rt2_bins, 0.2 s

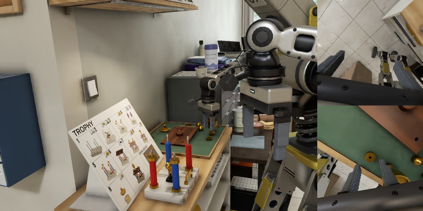R 194 -399 76, 0 0 -100, 27 -96 0, 42. L 342 344 305, 0 0 -100, 0 -100 0, 110. Base. Camera 629 843 535, -15 -96 -25, -98 17 -6

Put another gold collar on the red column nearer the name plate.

0 128 128 115 128 128 128 158 128 128 128 128 128 128 0 128 128 128
